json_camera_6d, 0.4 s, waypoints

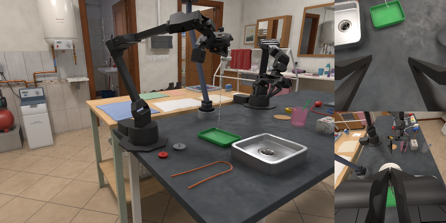R 232 -227 840, 65 42 63, 59 25 -77, 2. L 457 -72 1004, -47 88 2, -33 -20 92, 66. Camera 1207, -2 -96 -28
{"right": {"position": [0.232, -0.227, 0.840], "rotation": [0.483, -0.871, 0.090, 0.589, 0.247, -0.770], "gripper": 0.002}, "left": {"position": [0.457, -0.072, 1.004], "rotation": [-0.820, -0.425, -0.383, -0.330, -0.196, 0.924], "gripper": 0.066}}

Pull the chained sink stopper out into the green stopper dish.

{"right": {"position": [0.221, -0.244, 0.858], "rotation": [0.473, -0.875, 0.099, 0.605, 0.241, -0.759], "gripper": 0.000}, "left": {"position": [0.457, -0.072, 1.004], "rotation": [-0.820, -0.426, -0.383, -0.330, -0.196, 0.924], "gripper": 0.066}}
